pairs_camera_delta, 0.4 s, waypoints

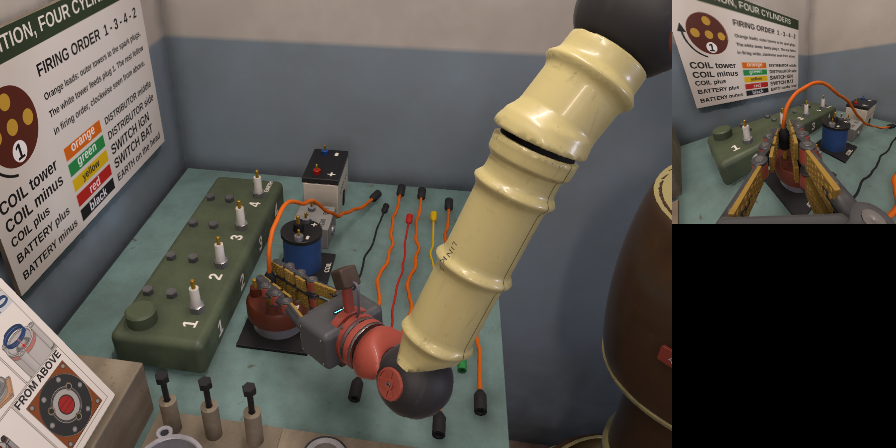R -85 81 866, -62 -31 72, 78 -35 51, 16. Base. Camera 1471, 0 -83 -55

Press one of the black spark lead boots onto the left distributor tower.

position x=-1 y=+1 z=+2 rotation rx=+0.5 ry=+0.0 rz=+0.0 grip=-6 | base forward=+0 left=+0 turn_left=+0.0
